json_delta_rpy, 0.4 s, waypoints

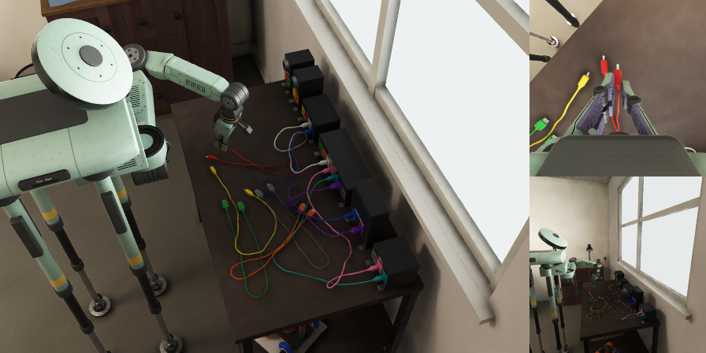R 488 126 71, -19 18 -97, 70 71 0, 11. Base. Camera 228 -1181 1483, 19 61 -77, 94 -33 -3

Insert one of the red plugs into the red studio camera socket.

{"arm": {"position": {"x": 52.1, "y": 52.7, "z": 26.7}, "rotation": {"roll": 0.2, "pitch": -0.3, "yaw": 32.4}, "grip": 0.00}, "base": {"forward": 0.0, "left": 0.2, "turn_left": 0.0}}
